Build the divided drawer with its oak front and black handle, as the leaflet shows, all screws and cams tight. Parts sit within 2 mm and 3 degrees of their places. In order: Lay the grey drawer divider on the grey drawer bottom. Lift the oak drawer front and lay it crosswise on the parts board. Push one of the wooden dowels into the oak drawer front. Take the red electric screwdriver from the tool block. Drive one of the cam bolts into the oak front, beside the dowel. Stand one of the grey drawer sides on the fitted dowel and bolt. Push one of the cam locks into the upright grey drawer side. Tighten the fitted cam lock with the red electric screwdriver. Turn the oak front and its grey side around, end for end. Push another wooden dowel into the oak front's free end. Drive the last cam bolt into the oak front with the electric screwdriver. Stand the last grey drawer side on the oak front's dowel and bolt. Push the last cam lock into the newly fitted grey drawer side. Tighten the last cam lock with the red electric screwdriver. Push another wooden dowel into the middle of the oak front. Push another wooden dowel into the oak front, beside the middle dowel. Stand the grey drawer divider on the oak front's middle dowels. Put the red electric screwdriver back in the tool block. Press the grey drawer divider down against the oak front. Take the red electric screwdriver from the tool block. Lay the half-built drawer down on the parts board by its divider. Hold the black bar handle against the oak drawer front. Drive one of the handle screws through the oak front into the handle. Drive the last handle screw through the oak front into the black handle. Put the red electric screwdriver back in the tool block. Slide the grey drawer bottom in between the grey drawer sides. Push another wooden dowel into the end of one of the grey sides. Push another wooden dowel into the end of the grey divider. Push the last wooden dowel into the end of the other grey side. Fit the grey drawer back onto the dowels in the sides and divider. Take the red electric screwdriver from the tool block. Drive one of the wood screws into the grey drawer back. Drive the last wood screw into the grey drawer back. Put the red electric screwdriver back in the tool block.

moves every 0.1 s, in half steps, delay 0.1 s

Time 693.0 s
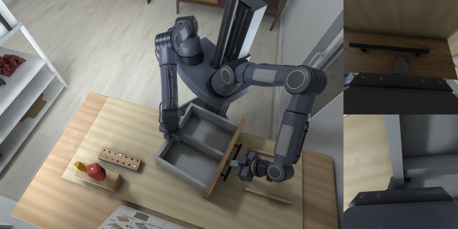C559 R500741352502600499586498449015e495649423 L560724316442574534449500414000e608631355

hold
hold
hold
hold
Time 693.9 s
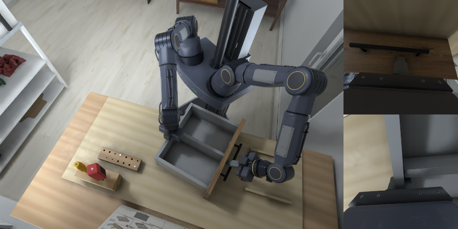C559 R500741352502600499586498449015e495649423 L561724316441573535449500414000e608631355

hold
hold
hold
hold
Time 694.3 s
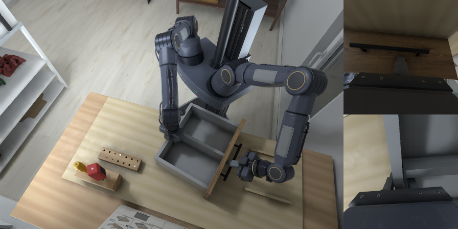C559 R500741352502600499586498450032e495649423 L561724317441573535449500414000e608631355

hold
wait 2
R499500504
hold
R499500501
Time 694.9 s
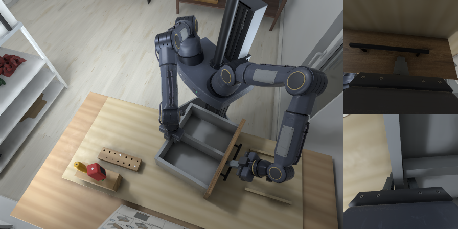C559 R500741352502600499586498450032e495649423 L561724316441573535449500414000e608631355

hold
hold
R502490504 L508482497
R500480506 L519464493
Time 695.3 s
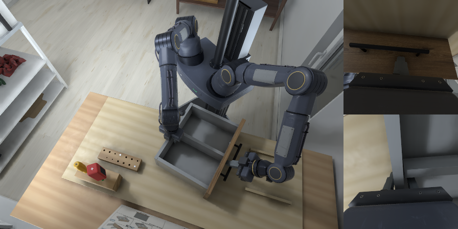C559 R500741352502600499586498450032e495649423 L560724316441573535449500414000e608631355

R500462503 L528452501
R500448503 L529450518
R500438503 L528446549
R499434504 L527442578
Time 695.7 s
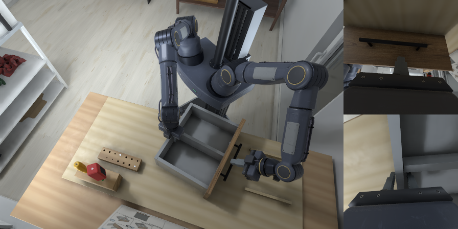C559 R500735352502600499586498450032e495646425 L565716316441573535449500414000e608627359

R499430504 L524444588
R500424503 L523448582
R500418500 L519462563
R500416503 L512474540
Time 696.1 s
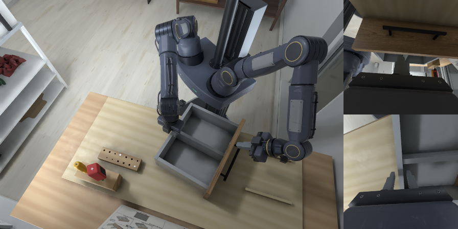C559 R499720352502600499586498450032e496640428 L571705332441573535449500414000e603614374

R500430503 L504488520
R500450503
R500474503 L502498504
hold
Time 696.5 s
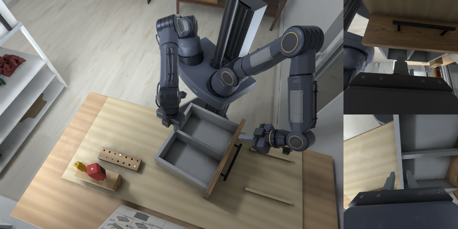C559 R499706352502600499586498450032e497636430 L572702337441572535449500414000e601611378

hold
hold
B500500501
B500499507
B500498515
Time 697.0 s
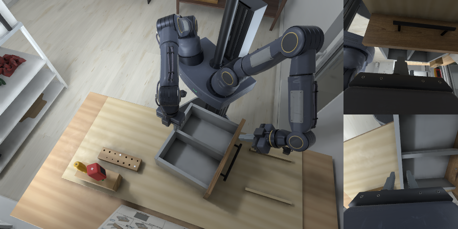C559 R500705352502600499587498450032e498636430 L573702337441572535449500414000e601611378

L500498503 B500497524
B500496531
B500495539
B500494547
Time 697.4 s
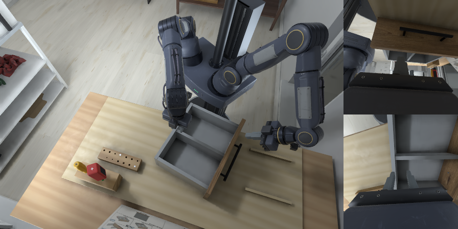C559 R507705349502600500590498457032e499636427 L581702340438572531456500410000e605611382

B500494554
R500498503 B500493560
B500492566
B501491572
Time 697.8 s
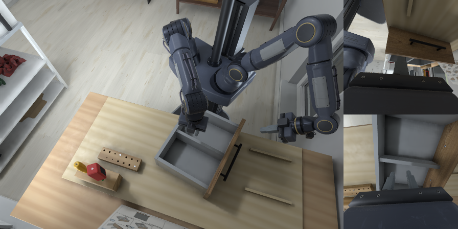C559 R525705344502600500596498471032e504636421 L599702347434572521470500404000e616611392

B501491576
B501491581
B500490582
B500490584
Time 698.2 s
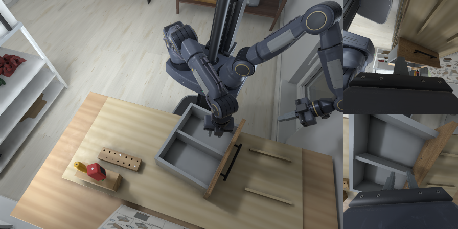C559 R550705342502600500600498493032e512636412 L621702361431572505492500400000e628611408

B500489588
B501490588
B501489588
B501490587
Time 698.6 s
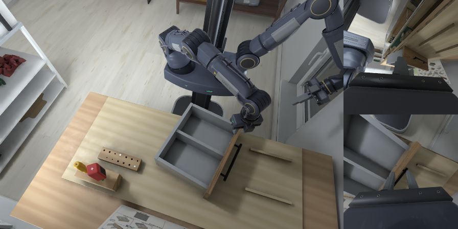C559 R577705347502600501598498518032e523636406 L642702383432572488517500402000e636611430

B500490585
B500490582
B500490580
B501491575
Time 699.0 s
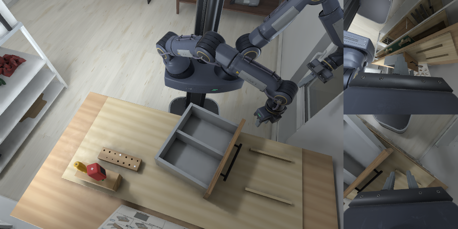C559 R602705358501600501591498542032e536636402 L657702409437572472541500409000e640611453

B501491572
B500492566
B500493558
B500494553
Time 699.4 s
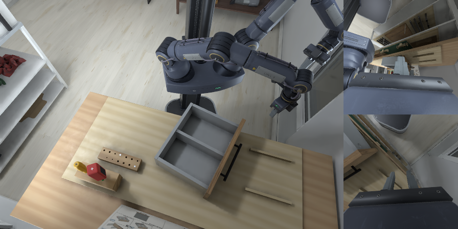C559 R620705371501600501581498559032e547636401 L663702432444572460558500419000e638611472

B500495546
B500496537
B500496531
B500497522
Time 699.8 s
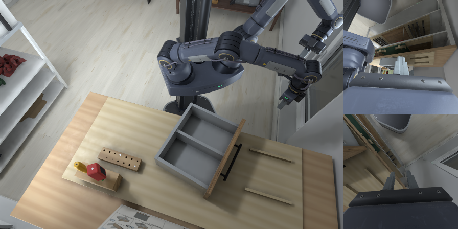C559 R630705381501600501573498569032e554636402 L665702447449572453568500427000e634611485

B500498514
B500499506
hold
hold
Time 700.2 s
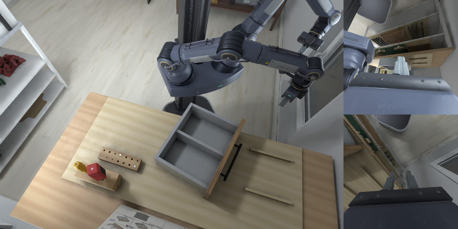C559 R633705384501600502570498571032e557636402 L665702451451572451570500429000e633611489

R483496495500502500533
R465494488500504500500
R438492474499510499500
R416490465497512500500
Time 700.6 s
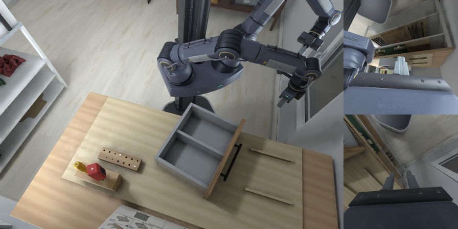C559 R628705383501600501572498570042e554633401 L665702451451572452570500429000e633611489

R400486459497514500500
R397486459499516499500
R393486455499516499500
R394488457497516500500
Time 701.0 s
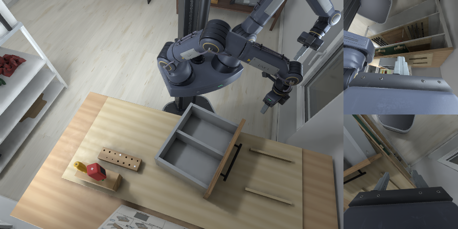C559 R608703374502600499579499561065e538622398 L665702451451572452570500429000e633611489

R394488457497516500500
R393488455499516501500
R394486457499516501500
R396486458497516500500
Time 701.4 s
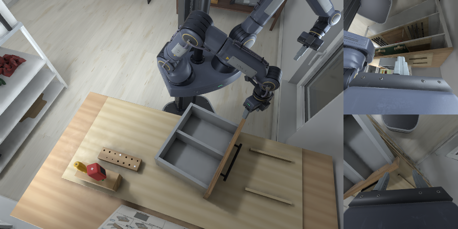C559 R586700365502600498585500552065e521613398 L665702451451572452570500429000e633611489

R394486457497516500500
R394488457499516501500
R395488455499516501500
R394488457497514500500
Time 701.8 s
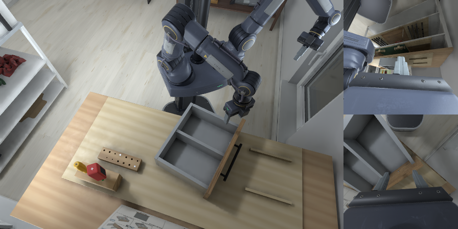C559 R564698357501600496591500541065e506609400 L665702451451572452570500429000e633611489

R393488455497516500500
R391488457497516500500
R396488458497516500500
R393488455497516500500
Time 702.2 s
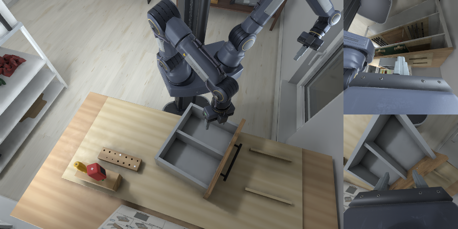C559 R542696348501600494595501531065e494607404 L665702451451572452570500429000e633611489

R394488457497516500500
R393488455497516500500
R394488457497516500500
R394488457499516501500
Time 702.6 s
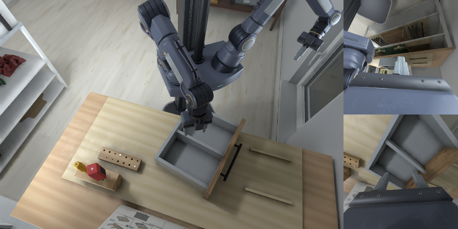C559 R520693339501600492598501520065e485606407 L665702451451572452570500429000e633611489

R394486457499516501500
R396488458497516500500
R396488458497516500500
R396488458497514500500
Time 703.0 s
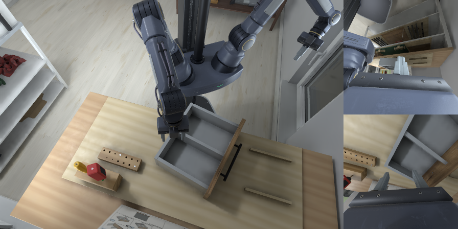C559 R498691330500600491600501508065e481607407 L665702451451572452570500429000e633611489

R394488457497516500500
R394488457497516500500
R394488457497516500500
R394488457497516500500
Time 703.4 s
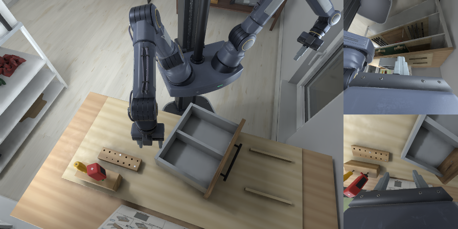C559 R477689322499599490600501497065e478609404 L665702451451572452570500429000e633611489

R396488458497516500500
R394488457497516500500
R396490458497516500500
R396490458497516500500
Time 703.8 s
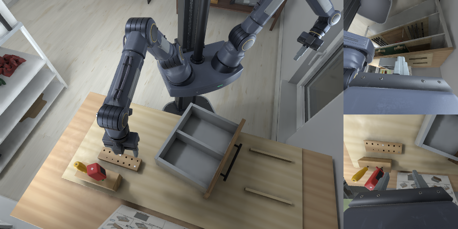C559 R455686313498599489599501486065e475614396 L665702451451572452570500429000e633611489

R394488459497516500500
R399488461497516500500
R407496463497514500500
R426506469497510500500
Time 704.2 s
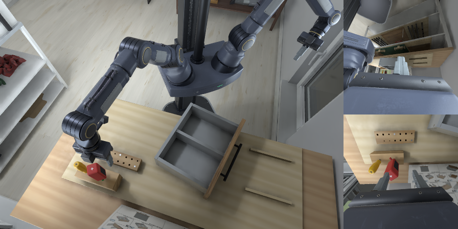C559 R433684305497599488597500474065e468626384 L665702451451572452570500429000e633611489

R455522481497506500500
R480530493
R496522499
hold
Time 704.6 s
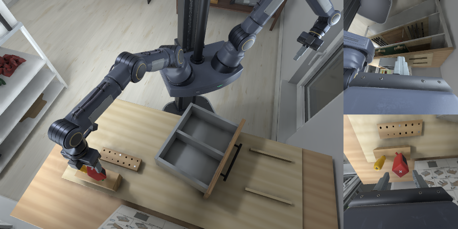C559 R425689301496599487596500471065e463637378 L665702451451572452570500429000e633611489

hold
R500498503
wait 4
R503498503
R504498504
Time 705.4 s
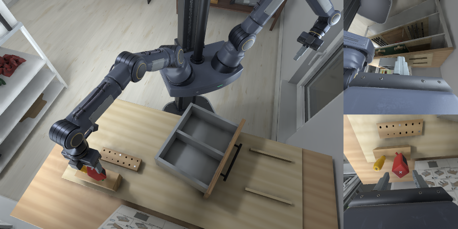C559 R425690301496599487596500471065e463636378 L665702451451572452570500429000e633611489

hold
hold
hold
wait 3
R502510510
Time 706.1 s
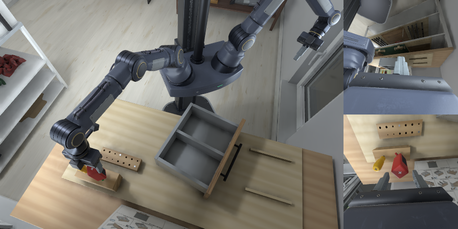C559 R425690301496599487596500471065e464636378 L665702451451572452570500429000e633611489

R504524517500502500500
R502536515
R500544506
R499554499
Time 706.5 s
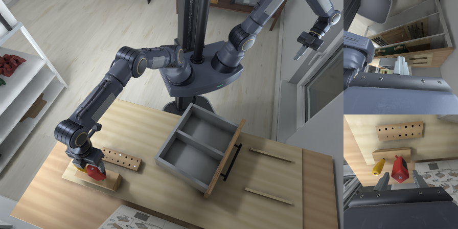C559 R426694303496599487595500470065e464633380 L665702451451572452570500429000e633611489

R498560496
R497558495
R497550495
R497536497
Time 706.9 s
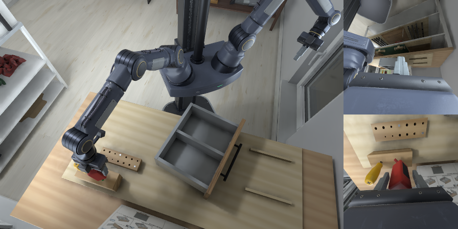C559 R426706302496599487595500470065e463636379 L665702451451572452570500429000e633611489

R499522499
R500510500
R501504501
hold
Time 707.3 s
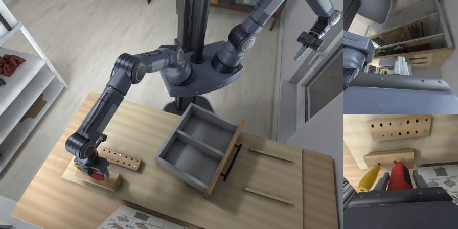C559 R425712301496599487595500470065e463638377 L665702451451572452570500429000e633611489

R500498503
R499498501499500501460
R499498501500500500460
R500498503500500500460
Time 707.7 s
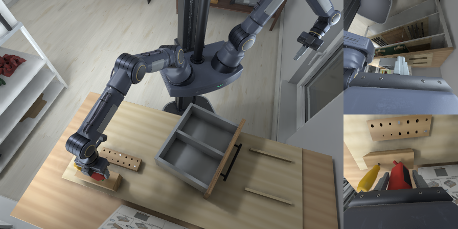C559 R425712301496599487595500470065e463638377 L665702451451572452570500429000e633611489

R500498503500500500460
R500498503500500500490
R499498501500500500490
R500498503500500500490
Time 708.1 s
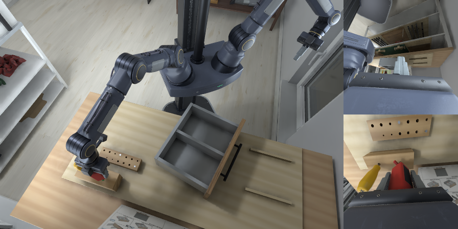C559 R425712301496599487595500470055e463638377 L665702451451572452570500429000e633611489

hold
hold
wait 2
R499498501500500500513
hold
